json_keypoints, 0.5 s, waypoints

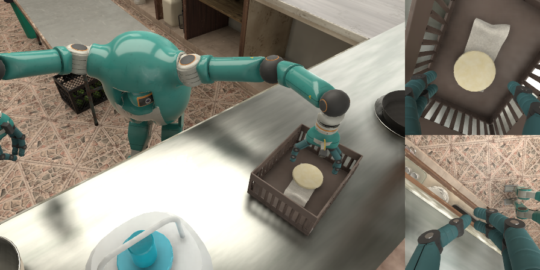R 573 -220 139, -1 0 -100, -100 3 1, 3, tips 0 -10 145, 12 10 147, -12 9 147. L 430 685 94, 3 4 -100, -19 -98 -5, 110, tips 0 64 145, 12 -63 147, -12 -63 147. Camera 1064 426 816, -69 -11 -71, -15 99 0
{"right": {"points": [573.8, -219.6, 258.8, 584.2, -220.5, 138.7, 561.4, -219.7, 138.9], "thumb": [0.0, -10.4, 145.5], "index": [11.5, 9.9, 146.6], "middle": [-11.5, 9.2, 146.7]}, "left": {"points": [426.7, 680.1, 214.2, 417.5, 621.3, 91.4, 442.7, 748.9, 97.4], "thumb": [0.0, 64.3, 145.3], "index": [11.5, -62.9, 146.7], "middle": [-11.5, -63.2, 146.5]}}

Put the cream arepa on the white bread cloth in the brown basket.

{"right": {"points": [573.5, -219.9, 258.9, 584.1, -220.7, 138.9, 561.0, -220.0, 139.0], "thumb": [0.0, -10.3, 145.9], "index": [11.5, 9.6, 146.5], "middle": [-11.5, 9.5, 147.0]}, "left": {"points": [408.0, 651.4, 301.3, 405.6, 601.3, 174.4, 430.8, 727.6, 190.5], "thumb": [0.0, 64.0, 145.3], "index": [11.5, -62.9, 147.2], "middle": [-11.5, -62.3, 147.1]}}
